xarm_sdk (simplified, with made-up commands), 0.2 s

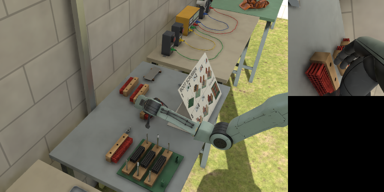R 764 -124 872, -6 -70 -71, 100 -9 0, 75, tips 20 9 149, 27 103 150, 6 103 150, -16 104 146. Base. Camera 199 940 1942, 38 -68 -63, -87 -50 1
arm.set_servo_cartesian([764.2, -123.9, 871.7, 179.8, 44.7, 84.7])
arm.set_gripper_position(555)
arm.move_thumb(19.6, 9.0, 148.6)
arm.move_index(27.2, 103.3, 149.8)
arm.move_middle(5.6, 103.4, 150.0)
arm.move_ring(-16.2, 104.2, 145.6)
base.move(0.0, 0.0, 0.0)

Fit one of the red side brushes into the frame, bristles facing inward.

arm.set_servo_cartesian([764.3, -123.9, 855.6, 179.7, 44.7, 84.6])
arm.set_gripper_position(450)
arm.move_thumb(19.6, 18.0, 148.6)
arm.move_index(27.2, 94.3, 149.8)
arm.move_middle(5.6, 94.4, 150.0)
arm.move_ring(-16.2, 96.2, 145.6)
